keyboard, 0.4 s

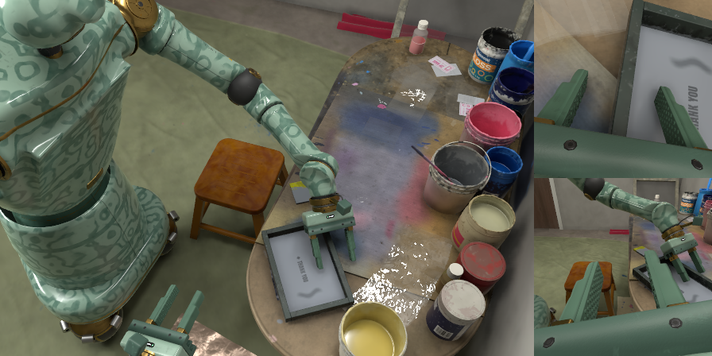R -154 799 348, 36 7 93, 91 -25 -33, 43. L 150 994 522, 19 67 -71, -97 1 -24, 69. Camera 1012, -1 79 61, 100 1 0

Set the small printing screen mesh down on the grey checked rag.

R> d4 f2 w1 e1 j1 L> r4 z7
